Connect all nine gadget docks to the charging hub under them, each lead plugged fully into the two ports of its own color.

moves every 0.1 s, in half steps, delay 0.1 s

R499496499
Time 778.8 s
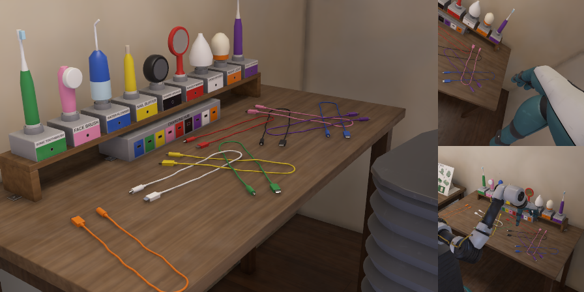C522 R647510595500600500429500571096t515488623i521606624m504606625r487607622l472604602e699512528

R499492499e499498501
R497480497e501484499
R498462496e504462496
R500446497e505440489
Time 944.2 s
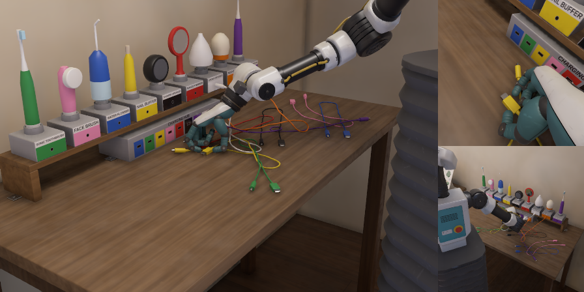C522 R493631567496595469400500510015t518526606i517569608m506543574r490540566l478539560e595558587

Rt499499500
Rt499505500i500495500
Rt500505500
R502500498t500504500
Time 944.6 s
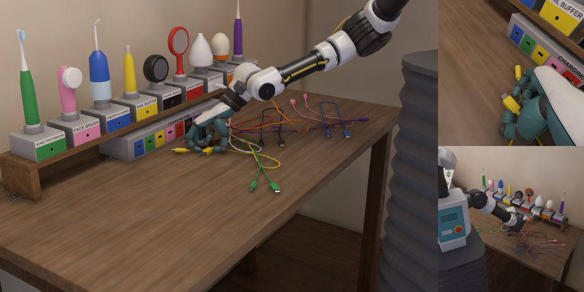C522 R493631567497595469400500510011t517528606i517566608m506543574r490540566l478539560e595558587

Rt500502500i501495500
R502498498i501495500
Rt500502500i501495500
Ri500497498r500500499
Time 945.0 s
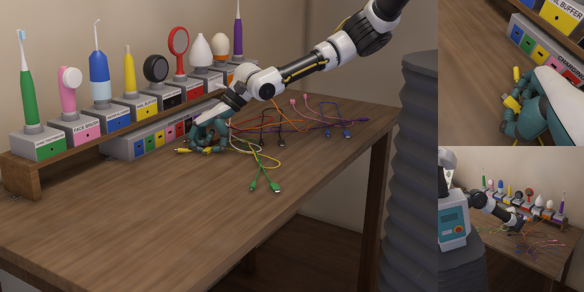C522 R493631567496595469401500510008t517530606i518562608m506543574r490540566l478539560e595558587

Rt501507497i501492496m500500497r500500497l501500498
Rt501512495i502488494
Rt501510496i502490496m500500497r500500497l501500497
Rt501506498i501494498m500500497r500500497l501500497
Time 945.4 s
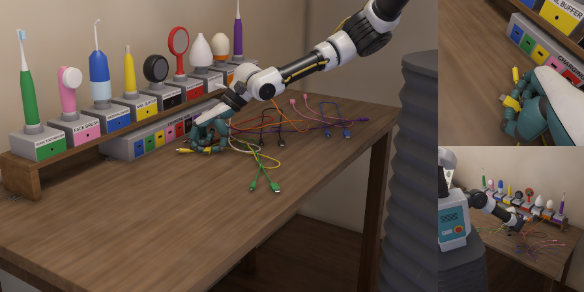C522 R493631567496595469400500510005t517532606i518560607m506543571r490540564l479539558e595558587

R500500498m500500497r500500497
Rt501507497i501493497m500500497r500500497l500500498
Rt500506498m500500497r500500497l500500498
Rt500507497i501492497m500500497l500500498
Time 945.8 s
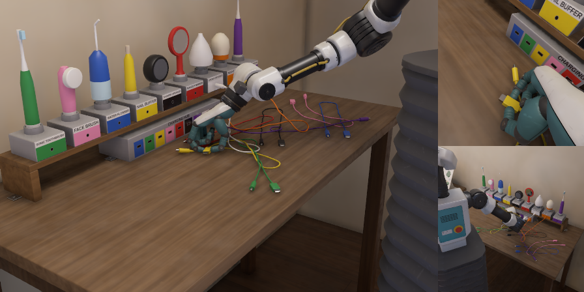C522 R493631567496595469400499510004t518532606i518560608m506543567r490540560l479539555e595558587

Rt501509496i502491496m500500497r500501497l500501498
Rt501510496i502489495m500500497l500501498
Rt501512495i502488494m500501498
Rt501513494i502487493r500501499l500501499
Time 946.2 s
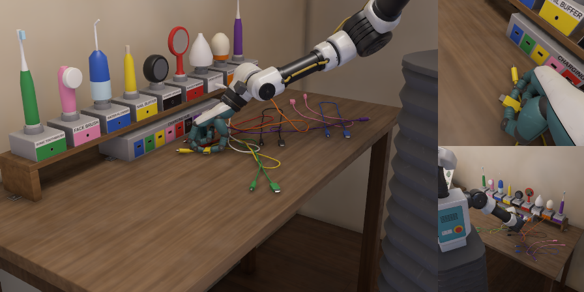C522 R493631567496595469401499510004t518532606i518560608m506544564r490541557l478540552e595558587

R502500498m500501499r500501499l500501499
Rm500501499
Rr500501499l500501499
R501488494
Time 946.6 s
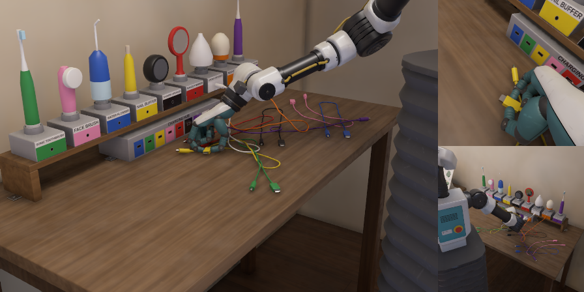C522 R493631567496595469401499510005t517533606i518560608m506545563r490542557l478541551e595558587

R500470488500498500500
R495466462500490500500t501510495i502489495r499501499
R493476430500480500500t501507497i501493497
R492488402500472500500t501506497
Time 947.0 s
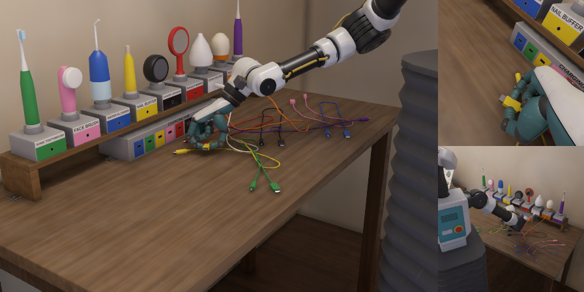C522 R492627562498595469400500506005t517533606i518560608m506545563r490543556l478542551e594556589

R490494392500468500500
R492500404500472500500
R494508424500478500500
R496516454500486500500
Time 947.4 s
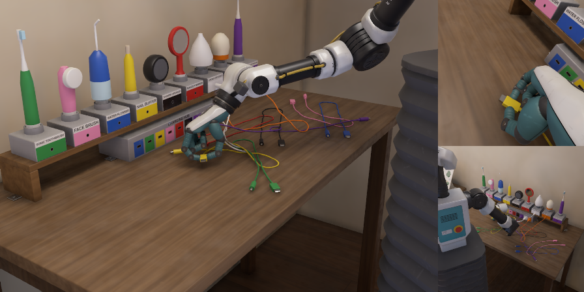C522 R491627541505595469401500484005t517532607i518560608m506545563r489543556l478542551e590566576

R498522478t501505497i501494497
R501518496t500502499i500497499
Rt500499500i500501500
R500494500t500497500i500502500
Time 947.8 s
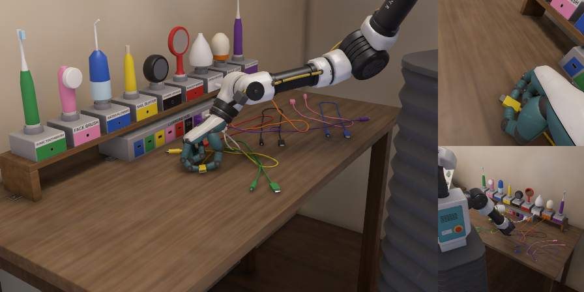C522 R490631539506595469402500481005t517532607i518560609m506545563r489543556l478542551e589568572

R502490498t500495500i500504500
R500476500t499492500i499508499m500499504r500499502l500499501
R501460504m500499506r500498506l501498505
R499452514t500498500i499504499r500499504l501498504
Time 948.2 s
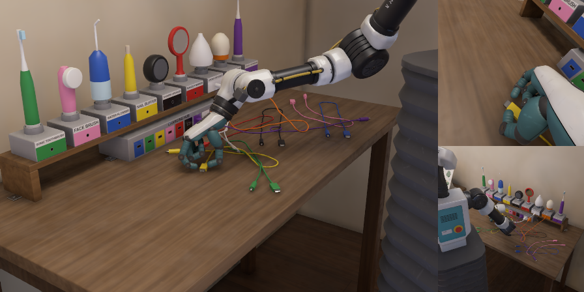C522 R490626539505595469402499482017t517524607i517568608m506544566r490542558l478541552e590567574

R498458521m500500506r501498504l501498506
R497470517m500500506r500499505
Rl501499504
Rr500501503
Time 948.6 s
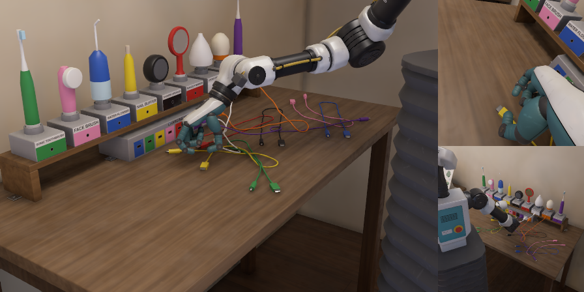C522 R490621542505595469402500482016t517525607i517569608m506544573r490540564l479539558e589563580

Rr500500502
hold
Rr500500501
Rm500500501
hold
R500498498
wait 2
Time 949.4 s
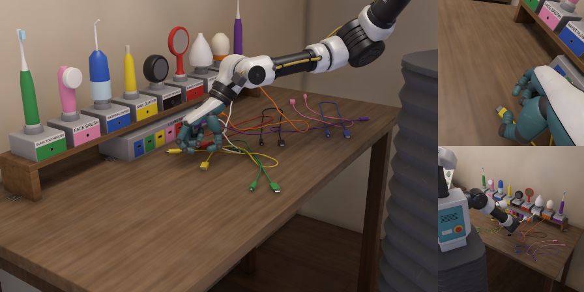C522 R490621542505595469402500482016t517525607i517569608m506544574r490540566l479539559e589563580

R499496508498512500500t500502500i500498500
R497492517496526499500t500502499m500500499
R496490525496540499500t500501500i500499500m500499500
R496490531494548499500t500503499i500497499m500500499r500500499
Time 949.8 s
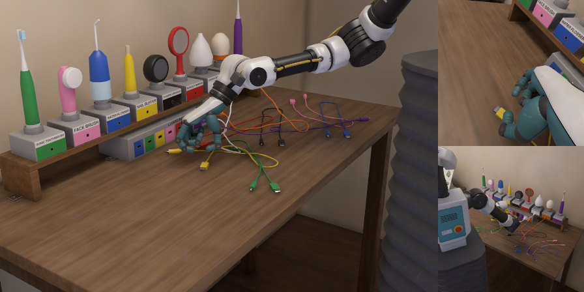C522 R489620544502594467400500493014t517527606i517567608m506544574r490540566l479539559e591562581

R496490533492554501500t500499500i500499500m500500501r500500501
R494490536492556501500t500504499i501496499m500500499r500500499l500501499
R494488534492556503500t500499500i500501500m500500501r500500501l500501500
R494490534492554503500
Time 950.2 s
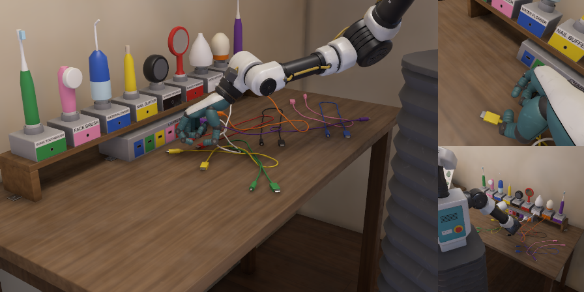C522 R487619551490593464403500525012t517528606i517566607m506544574r490540566l479539559e594563581

R494490532492556503500l500500501
R494490532492556503500
R494488532493556505500
R494488532493554507500
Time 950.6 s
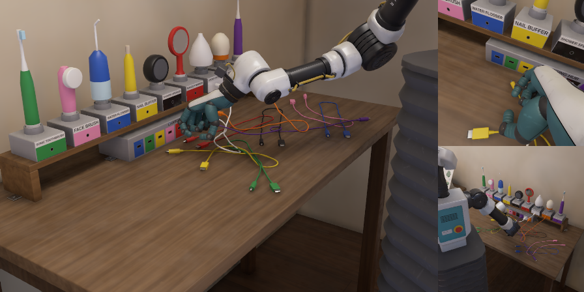C522 R485617558475590466420500560013t517527606i517567607m506544575r490540566l479539560e596565579

R494490532495556507500
R493492530495554507500
R493500528497552507500
R494512523497546507500
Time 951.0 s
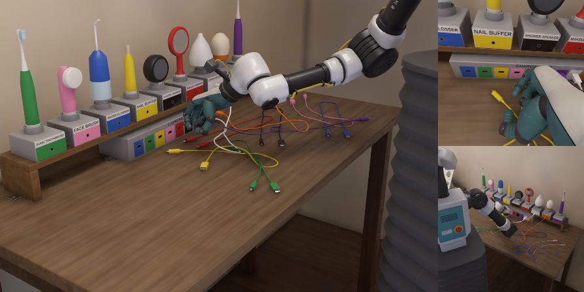C522 R483615565459587475449500586013t517527606i517567607m506544575r490540567l479539560e595568574

R496528513499530504500
R499534504
R500526500
hold
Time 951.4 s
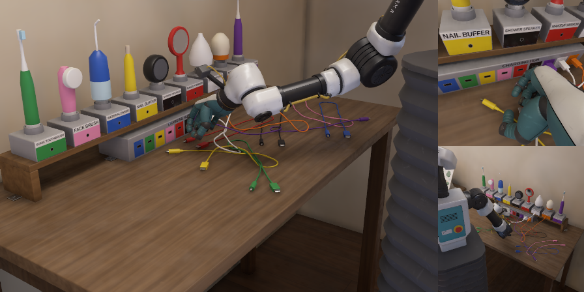C522 R482620569451586484469500595013t517527606i517567607m506544575r490540567l479539560e593572567

hold
hold
R489498494500512500500
R474498491500526500500
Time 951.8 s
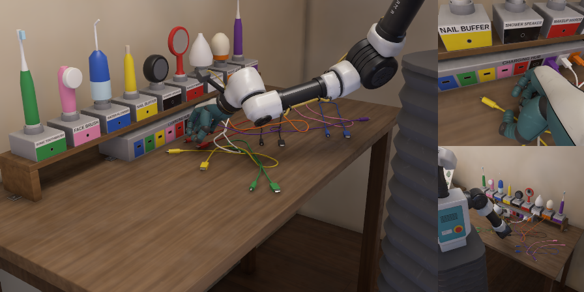C522 R482622569451586484468500595013t517527606i517567607m506544575r490540567l479539560e593573566

R458502483500538500500
R456508482500542500500
R469522485500530500500
R486536492500514500500
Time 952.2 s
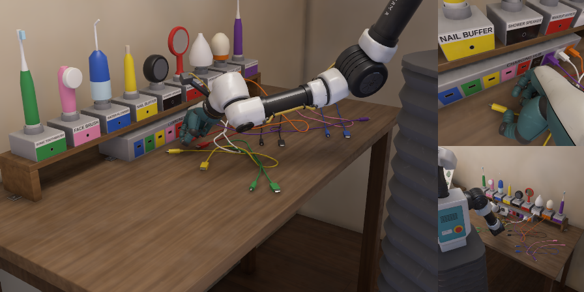C522 R475623567449586495491500600013t517527606i517567607m506544575r490540567l479539560e582574552

R500538498502504500500
R504528499
R504512499500500500500
hold
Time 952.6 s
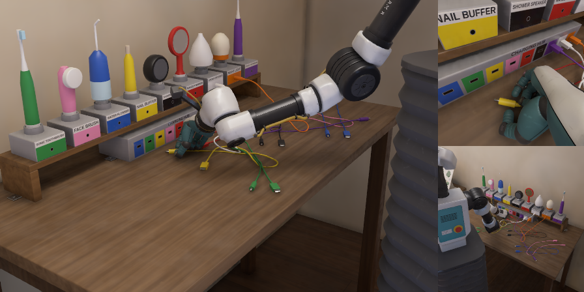C522 R473631567449586499498500600013t517527606i517567607m506544575r490540567l479539560e577574546

Rt500500501
Ri500500501r500500499
Ri500499501
hold
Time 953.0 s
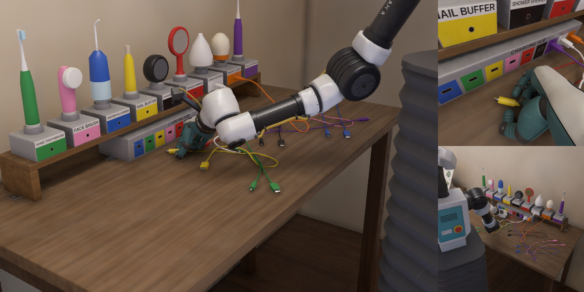C522 R473631567449586498497500600013t517527606i517567607m506544575r490540566l479539560e577574546

Rt500505500i500495500
hold
Ri501495500
Ri501495500
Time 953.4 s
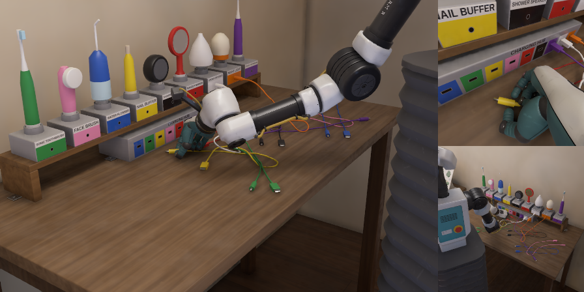C522 R473631567449586499497500600008t518530606i518564608m506544575r490540566l479539560e577574546

Ri501495500
Rt499497500i500495500
Ri500495500
R502496500i500495500
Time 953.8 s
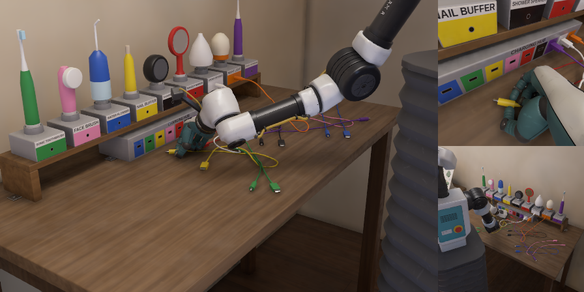C522 R473631567449586498497500600003t518532606i519558608m506544575r490540566l479539560e577574546

Ri501495500
R502498498i501495500
Rt500502500i500498499m500500499
Rt501507498i501495497m500500497r500500498l500500498
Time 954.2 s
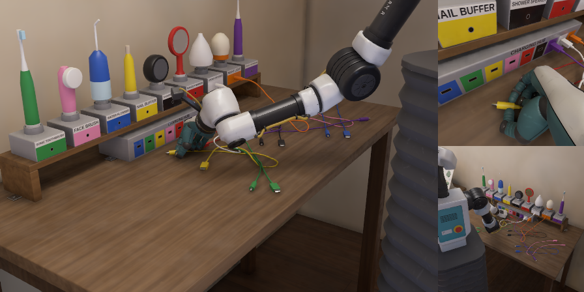C522 R473631567449586498497500600004t517529606i519553608m506544575r490540566l479539560e578574546

Rt501511496i501492494r500500497
Rt501510496m500500497l501500497
Rt500508496i502492495m500500497r500500497
Ri502491495m500500497r500500497l501501498
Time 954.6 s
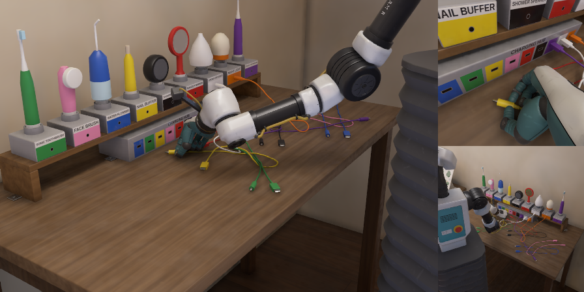C522 R473631566449586498497500600001t519533607i519554608m507544571r490540563l479539557e578574546

Rt500508495m500500497l501500498
Rm500500497r500500497l500500498
Ri498490493m500500497l500500498
R502496500
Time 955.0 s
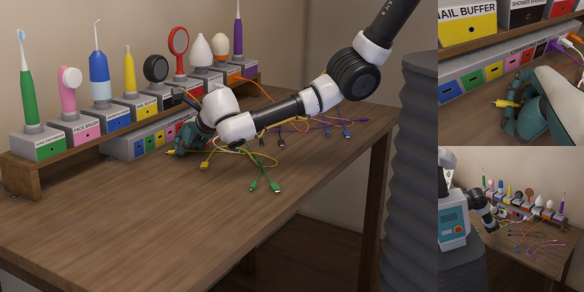C522 R473631567449586498497500600001t519533607i523554609m507544567r490540560l479540555e577574546

R504480497500498500500m500500497r500501498l500501498
R507466495500492500500t501506497i500491495m500500497l500501498
R517466485500476502500t500502498i500494497r500501498
R532482474500460500500i500495497m500501498r499501499
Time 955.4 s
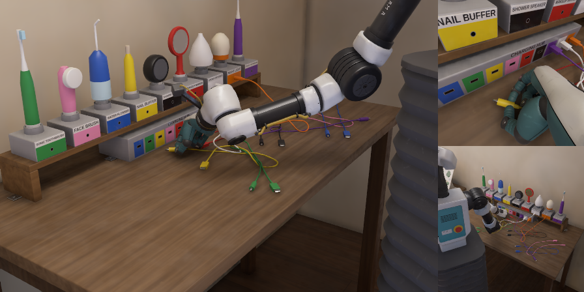C522 R474627566449586496493500600000t519534607i519554608m507544564r490541558l479541552e582575550

R541492466500448500500m500501499l500501499
R542494462500444500500i501495497m500501500r499502499
R540496462500444502500i501494497
R539496460500442502500t500501498i501495497
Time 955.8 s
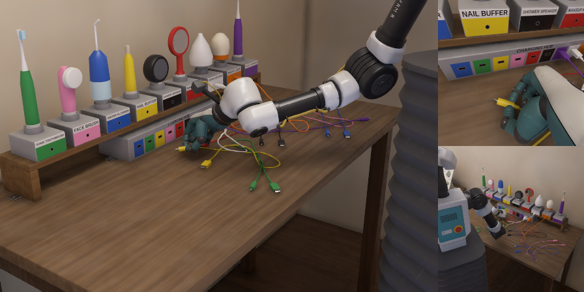C522 R481626560453586481464500593001t519534606i519555608m507545563r490542557l478542551e592576558

R540496462500442500500t500502498i501494496
R539496460498444500500t500504498i502493496
R539496460498444500500t500505497i502492495
R537496461500442500500t500506497i502491495
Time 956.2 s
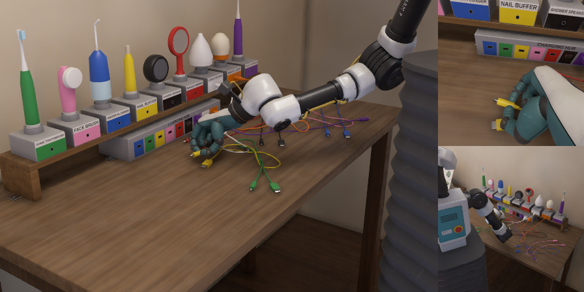C522 R489625551463586464430500571001t519534606i519554608m507545563r490543556l478542551e602573568

R537496461500442500500t500507496i501490494
R537496461500444500500
R537498459500444500500
R537496457500442500500
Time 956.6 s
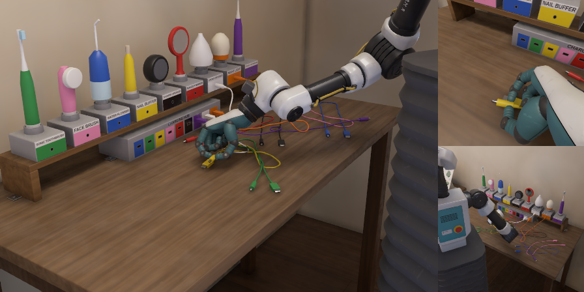C522 R497625543480586453408500539001t519533607i521554608m507545563r490543556l478542551e607569577

R537496457500442500500
R535498459500444498500
R530506466500454498500
R524512473500464498500
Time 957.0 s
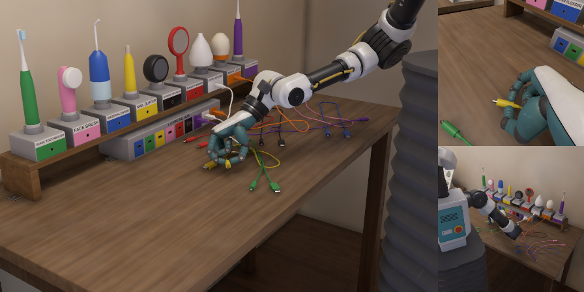C522 R506625534500586449400500500001t519533607i521554608m507545563r490543556l478542551e605564583

R513520483500478500500
R504522491t501506497i500491495
R502514498t500502499i499497499
Rt500499500i500501500
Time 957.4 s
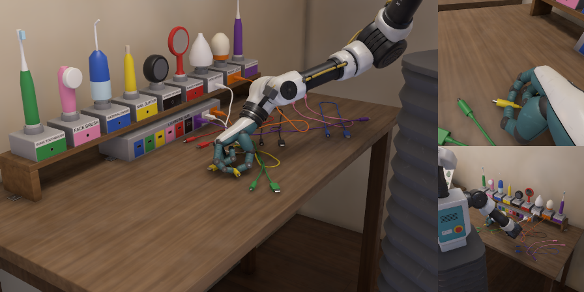C522 R509629531508586449401500483001t519533607i521554609m507545563r490543556l478542551e603564582

R500494498t500497500i500503500
R500486498t500494501i501505499
R498470502t499490500i500513499m500499505r500499502l501498502
R499456508t499496499i498510499m500498507r500498506l500499503
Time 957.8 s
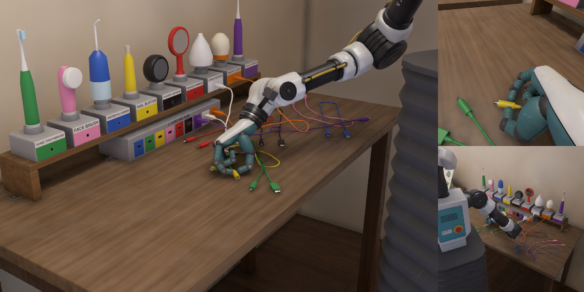C522 R509629531509586449401500483007t519529608i522558608m507545563r490543556l478542551e603563583

R499454514m500498508r500499504l501498506
R497462517i497501500m500500506r500499503l500500504
R498476513m500501504r500500502l500500502
Rt499501500i498500500l500500502
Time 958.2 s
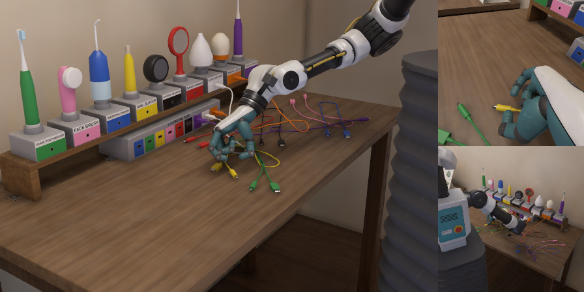C522 R508621534508586449401500483013t518526606i519567608m507543572r490541561l478540556e601556591

Rr500500502
Rm500500501r500500502
Rr500500502l501500501
R497496507502508500500r500500502
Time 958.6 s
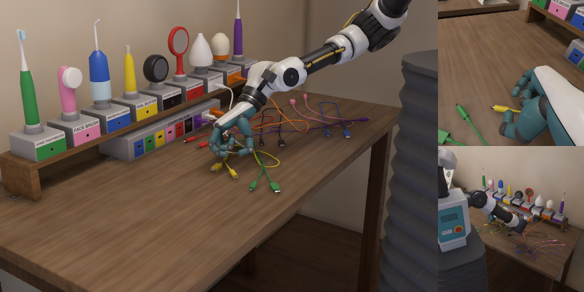C522 R508620534509586449401500483013t517527606i517567608m507544574r490541564l478540558e601556591

R492494524506520499500r500500502l501500501
R487494541510534500500l500499501
R483492554512546500500
R481490561512554500500
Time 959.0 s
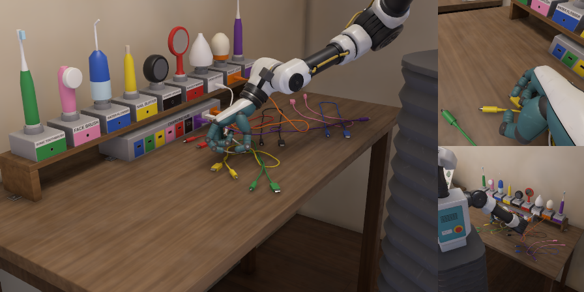C522 R506620541501588452400501500013t517527606i517567608m507544574r490541566l479539559e602555592

R477488565514558497500
R477488565514558497500
R476488567514558497500
R474490568513558495500
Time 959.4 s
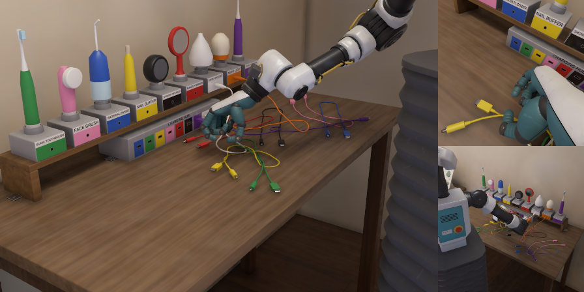C522 R501618554485592463408501538013t517527606i517567608m507544574r490541566l478539560e605555592

R474490568513558492500
R473490566512560490500
R473490566512560490500
R473490566510558488500
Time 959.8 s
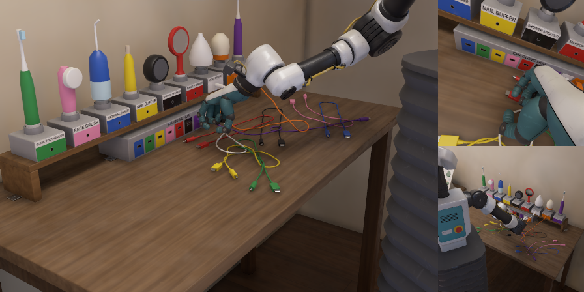C522 R496616569478595478430501572013t517527606i517567608m507544574r490541566l478539560e601558588

R473490566510558488500
R473494564508556486500
R475504562508554486500
R482518546504542489500
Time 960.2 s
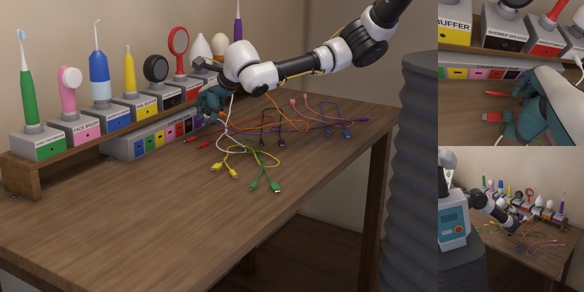C522 R490615583480598492463501593013t517527606i517567608m507544574r490541566l478539560e591563580

R492534522503522493500
R499534504502506498500
hold
hold
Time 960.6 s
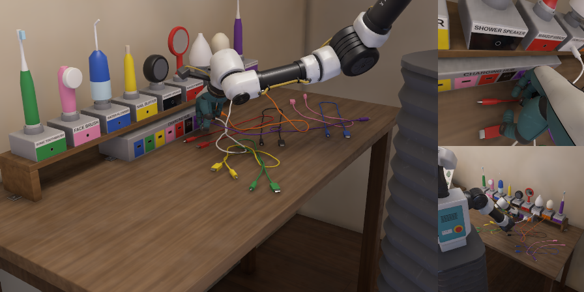C522 R488622588484599496477500597013t517527606i517567608m507544574r490541566l478539560e584566572

hold
hold
R483510497
R467522496
R464530494
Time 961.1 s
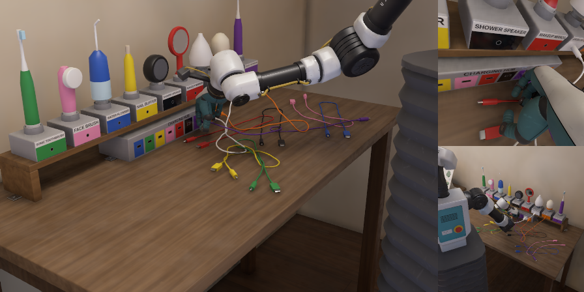C522 R486623588483598496477500597013t517527606i517567608m507544574r490541566l478539560e580567567

R473530495
R487528496
R490522500
hold
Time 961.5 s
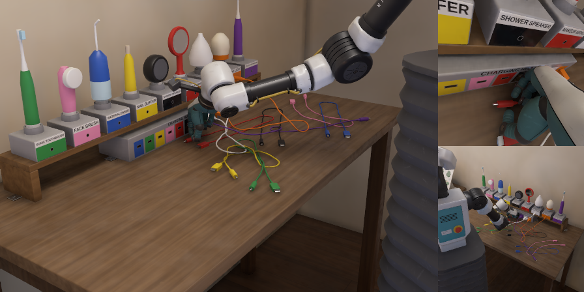C522 R483629587483598497478499598012t517527606i517565607m507544574r490541566l478539560e577568562

R494508503
hold
Ri500503500
hold
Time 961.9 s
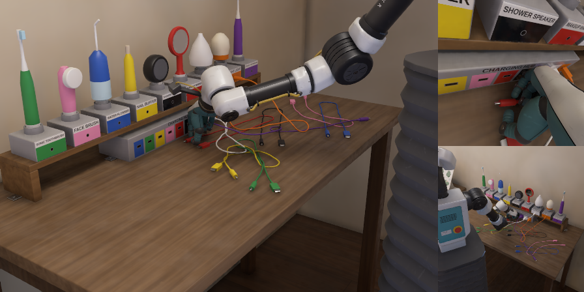C522 R482631587482598497478499598012t517528606i518565607m507544574r490541566l478539560e576568560

Ri500504501
Rt501504501i501496501
R494496501
Ri501495500
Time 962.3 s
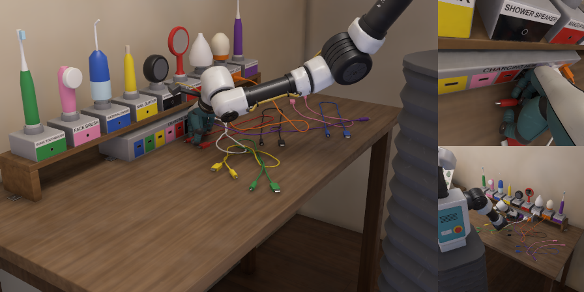C522 R482631587482598497478500598010t517529606i518563608m507544574r490541566l478539560e576568561

Rt500503500i501495500
Rt500503500i501495500
R498496498t500499500i501495500
Rt500500499i500499499
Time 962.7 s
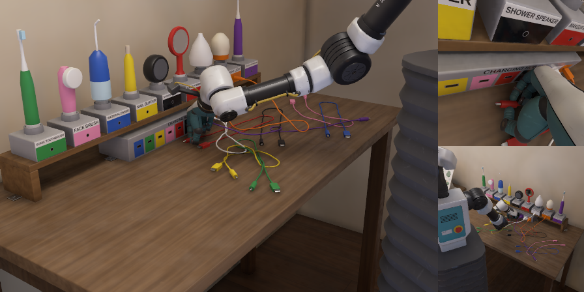C522 R482631588483598496478500598003t517532607i518558608m507544574r490541566l478539560e576568561

R500498500t501504497i501496497m500500498r500500498l501501498
Rt501509496i501494496m500500497r500500497
Ri501494496m500500497l501501497
Rt500509497i501492497m500500497r500500497
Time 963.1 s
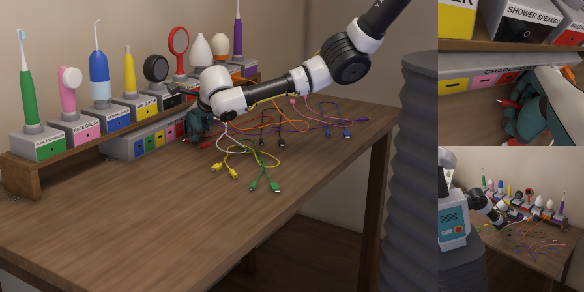C522 R482631588483598496477500597001t518534605i519556607m507544572r490541564l479540558e576568561

Rm500500497r500500497l501500498
Rm500500497l500500498
R500498498i502492496m500500497r500500497l500500498
Rm500500497l500500498
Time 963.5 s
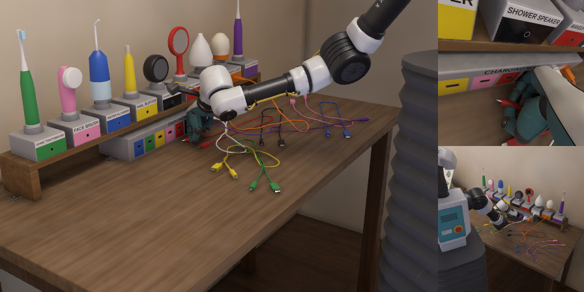C522 R482631588483598496477500597000t518534606i519555608m507544569r490541561l479540555e576568561

R502500498
Rm500500497r500501497l500501498
hold
hold
